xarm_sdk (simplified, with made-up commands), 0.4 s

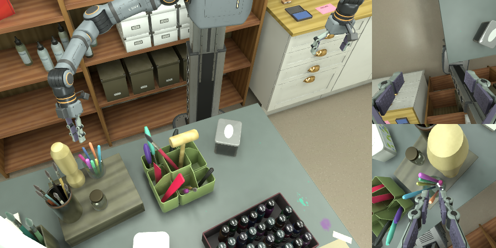R 497 -629 301, 40 2 -92, -51 -83 -24, 19. L 402 337 481, 0 0 -100, 0 -100 0, 106. Camera 1224 -354 1240, -60 11 -79, 18 98 0
right.set_servo_cartesian([497.3, -628.8, 301.5, -165.4, -19.0, -36.5])
right.set_gripper_position(151)
left.set_servo_cartesian([402.5, 336.6, 480.7, -179.9, 0.1, 0.0])
left.set_gripper_position(850)

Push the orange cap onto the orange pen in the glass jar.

right.set_servo_cartesian([491.3, -625.3, 318.0, -163.8, -15.0, -36.9])
left.set_servo_cartesian([402.5, 336.5, 480.8, -180.0, 0.0, 0.0])
